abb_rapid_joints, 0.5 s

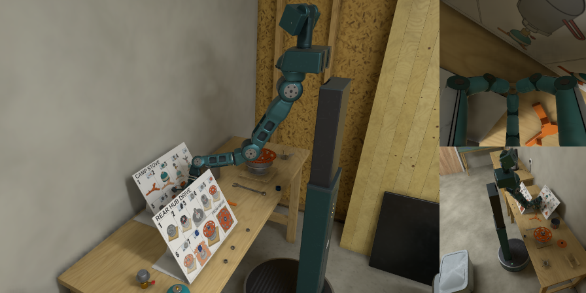R joints -27 23 59 40 -67 103, 453 262 23, 1 1 -100, 4 -100 -1, 13, tips 0 -15 135, 13 7 135, -13 7 135. Torso joints 813. Base. Camera -340 1358 996, 45 -79 -42, -87 -49 -2
MoveAbsJ [-26.8,22.9,58.6,39.7,-67.2,103.2], vmax, fine, tool0;
g_MoveTo 12.8;
Set_thumb [0.0,-14.7,135.0];
Set_index [12.5,7.2,135.1];
Set_middle [-12.9,7.4,135.1];
Set_torso [812.9];
Set_base [0.0,0.0,0.0];

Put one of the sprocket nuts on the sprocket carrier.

MoveAbsJ [-15.3,9.4,83.7,42.1,-65.4,102.6], vmax, fine, tool0;
g_MoveTo 0.0;
Set_thumb [0.0,-11.9,132.8];
Set_index [7.2,4.6,131.8];
Set_middle [-7.6,4.8,131.8];
